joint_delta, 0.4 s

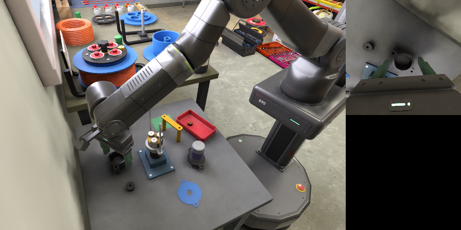R joints 13 72 52 0 56 -33, 696 -215 719, 0 0 -100, 34 -94 0, 80. Torso joints 429. Base. Camera 818 179 1265, -47 -55 -69, -78 62 4

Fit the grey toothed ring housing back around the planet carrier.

R500503497500499500500 B500500500
